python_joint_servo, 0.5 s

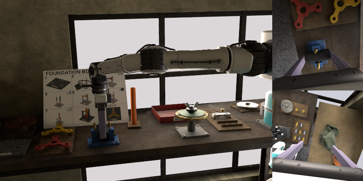R joints 6 122 6 95 123 -98 8, 348 -480 324, 0 0 -100, 0 -100 0, 128. L joints 101 81 -116 55 100 -79 -121, 371 698 53, 0 0 -100, 100 -7 0, 100. Torso joints 337. Base. Camera -718 797 471, 95 -22 -22, -23 -97 -3
right.servo_j([0.107, 2.133, 0.099, 1.663, 2.154, -1.710, 0.132])
right.gripper.move(0.128)
left.servo_j([1.764, 1.408, -2.022, 0.955, 1.749, -1.378, -2.114])
left.gripper.move(0.100)
torso.move(0.337)
base.move(0.000, 0.000, 0.000)

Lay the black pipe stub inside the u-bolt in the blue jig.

right.servo_j([0.106, 2.133, 0.098, 1.664, 2.154, -1.709, 0.133])
left.servo_j([1.751, 1.405, -2.022, 0.950, 1.756, -1.366, -2.127])
left.gripper.move(0.116)
